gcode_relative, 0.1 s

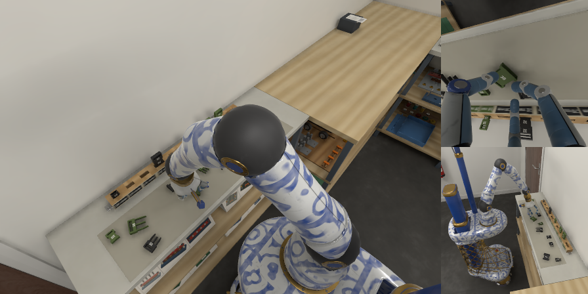R 486 61 48, 22 -16 -96, 66 75 3, 38, tips 0 -39 146, 2 1 143, -34 20 146. Base. Camera 101 283 793, 45 -45 -77, -73 -69 -2

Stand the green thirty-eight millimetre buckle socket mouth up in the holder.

G91 G1 X-3.1 Y0.1 Z-4.6 A-0.5 B1.9 C2.0 S37.0
